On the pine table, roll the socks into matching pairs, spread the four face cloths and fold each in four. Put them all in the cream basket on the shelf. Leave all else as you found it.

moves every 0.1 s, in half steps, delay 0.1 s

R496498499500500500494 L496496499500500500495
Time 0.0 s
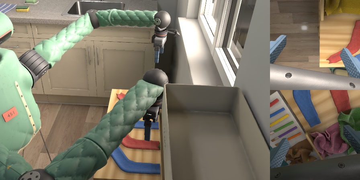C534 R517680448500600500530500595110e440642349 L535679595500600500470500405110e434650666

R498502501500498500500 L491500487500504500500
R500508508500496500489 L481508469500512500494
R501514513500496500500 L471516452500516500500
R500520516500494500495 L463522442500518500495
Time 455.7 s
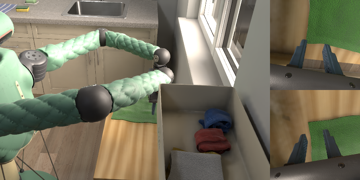C534 R530719519492600500400492495033e464627418 L532720571492600500401492509033e447677659

R498508500 L502504499
L499498498500498500500
L498496500
hold
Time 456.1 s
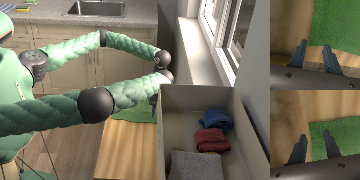C534 R530722519492600500400492495033e465629419 L533722571493600500400493505033e447677659

hold
hold
hold
R496494499
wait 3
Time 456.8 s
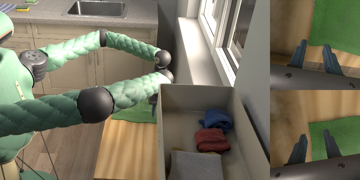C534 R530722519493600500400493495033e465628419 L533722571493600500400493506033e447677659

R499512498500502500500 L499510498
R497528497500504500500 L499526498
R497536497500504500500 L497534497
R497532497500504498500 L497530497
R497522497 L498522500
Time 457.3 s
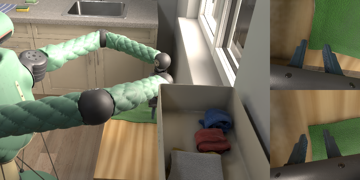C534 R530727519492600501400492497033e466631419 L533727571493600500400493506033e447678659

R496512499 L498512500
R496506499 L498506500
R496504499500500500489 L496502499500500500489
R494500499 L492500498
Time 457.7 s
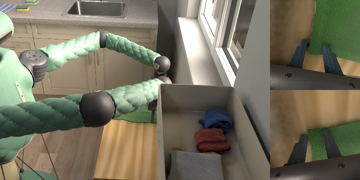C534 R530731519493600501400493498033e466632419 L533731571493600500400493506033e447679659

R490498500500500500490 L488498499500500500478
R486498499500500500490 L488498499
R486498499498502500490 L487500501500500500494
R486498499498502500490 L485500501500500500494
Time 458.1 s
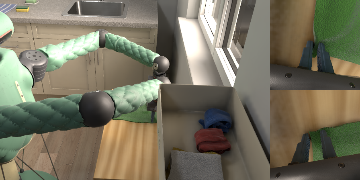C534 R528731519493600501400493498023e466632419 L532731571493600500400493506011e446679660

R486500499500500500494 L485500501
R488500497500498500494 L488500499
R492498498500500500494 L492500500
hold
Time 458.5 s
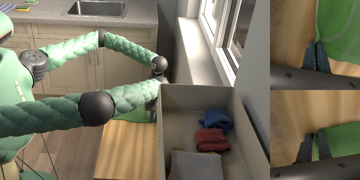C534 R526731519493600500400493498005e466631418 L529731571493600500400493506004e445678661

R496500499
hold
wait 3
R494486499 L492486500
R488470499 L487472501
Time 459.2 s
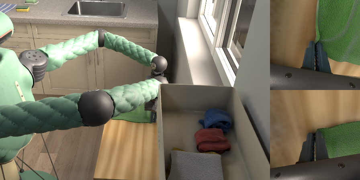C534 R526731519493600500400493499005e466631418 L529731571493600500400493506004e445678661

R484458500500498500500 L483460502
R479454501 L481452502
R477452503500498500500 L477450503
R475454502 L475454502
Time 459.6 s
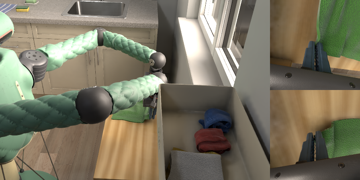C534 R523724519493600500400493498005e464626417 L527724571493600500400493506004e443677662

R481470502 L481470502
hold
hold
hold
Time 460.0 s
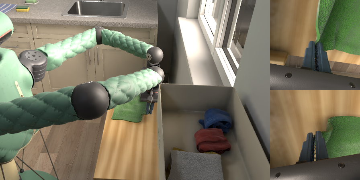C534 R520718520493600500400493498005e462622416 L523718572493600500400493506004e441675663

hold
R482478500500498500500 L481478502
R465462502 L464462504
R453456505500496498500 L453456505
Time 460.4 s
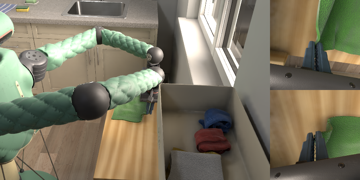C534 R519717520492600500400492497005e462622415 L522717572493600500400493506004e440675664

R449462506 L452462505
R449474506500496500500 L449472506502502500500
R447484506500496502500 L447482506
R447492506500496500500 L447492508
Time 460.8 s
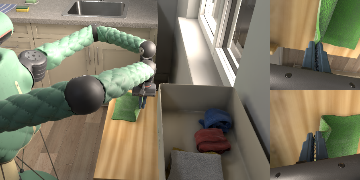C534 R509710521493600500400493495005e459615413 L512710573493600501400493506004e434672667

R445498507502496500500 L447500508
R447508506502496500500 L447508506
R450518504500496500500 L447516506
R453526505500496500500 L453526505
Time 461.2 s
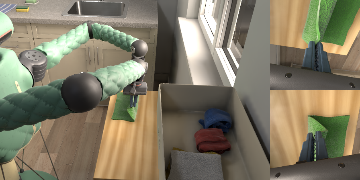C534 R498710523493600501401493492005e458612412 L501710575493600501400493506004e426669671

R457532506 L460532505
R464536504500498500500 L464534504498502500500
R468538503500498500500 L468536505
R473538502 L472536504
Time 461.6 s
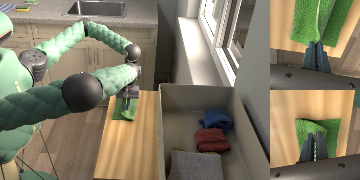C534 R490717524493600500401493490005e458613413 L493717576493600501400493507004e419666674

R477538501500498500500 L479536501
R484534500 L484534500
R487528501 L487528501
R492516500 L492516500
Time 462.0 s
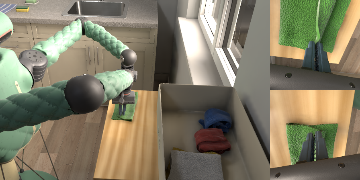C534 R485726525493600500401493489005e460616414 L489726577493600500401493507004e415665675

hold
hold
hold
R503480497 L500484498
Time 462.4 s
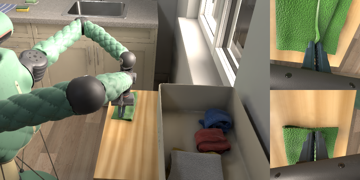C534 R484728525493600500401493489005e460617415 L488728577493600500401493507004e414665676

R507464496 L503470497
R512452495 L503458495
R516450494 L505456495
R527444492 L510452494
